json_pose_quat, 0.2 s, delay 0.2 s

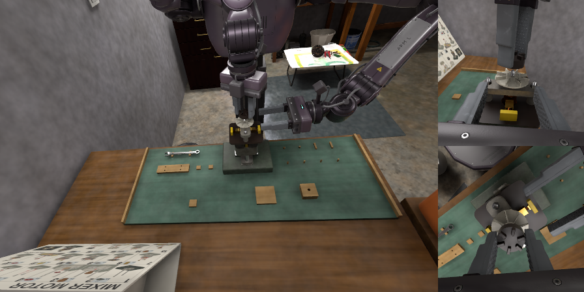R 399 -25 235, 0 0 -100, 47 88 0, 33. L 398 31 201, 3 -100 -8, -100 -3 0, 57. Base. Camera 879 -22 623, -66 -13 -74, -6 99 -13
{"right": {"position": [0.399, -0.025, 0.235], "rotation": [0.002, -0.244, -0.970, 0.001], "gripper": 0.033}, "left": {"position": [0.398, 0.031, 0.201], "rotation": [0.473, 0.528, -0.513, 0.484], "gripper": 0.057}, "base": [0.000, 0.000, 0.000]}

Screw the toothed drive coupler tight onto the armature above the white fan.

{"right": {"position": [0.397, -0.025, 0.229], "gripper": 0.027}, "left": {"position": [0.397, 0.020, 0.200], "rotation": [0.472, 0.528, -0.514, 0.484]}}
